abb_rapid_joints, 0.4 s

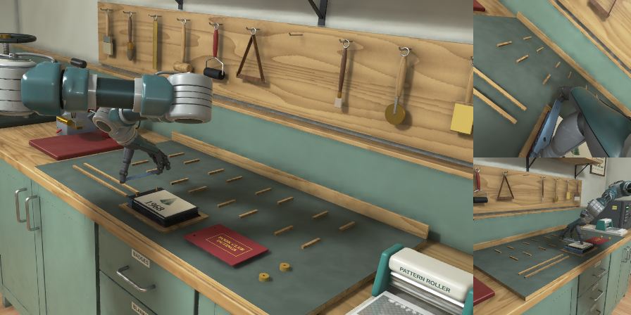R joints 87 66 -110 128 33 -75 101, 475 -233 103, 4 1 -100, 91 -41 4, 96, tips 15 -14 122, 24 127 113, 4 113 124, -15 127 112, -28 76 109. Torso joints 712. Base. Camera -762 -842 612, 92 24 -31, 28 -96 6
MoveAbsJ [86.5,65.8,-110.2,127.6,33.1,-74.8,100.9], vmax, fine, tool0;
g_MoveTo 96.0;
Set_thumb [15.0,-13.5,122.1];
Set_index [23.7,127.0,112.9];
Set_middle [3.8,112.7,124.2];
Set_ring [-14.5,127.1,112.5];
Set_little [-27.8,76.0,109.3];
Set_torso [711.5];
Set_base [0.0,0.0,0.0];

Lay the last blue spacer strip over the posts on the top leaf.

MoveAbsJ [85.3,71.4,-110.8,128.9,30.3,-71.6,98.9], vmax, fine, tool0;
Set_thumb [14.5,-8.5,123.6];
Set_index [23.7,127.2,113.2];
Set_middle [3.4,107.5,125.5];
Set_ring [-14.5,127.2,112.4];
Set_little [-27.2,75.6,109.4];
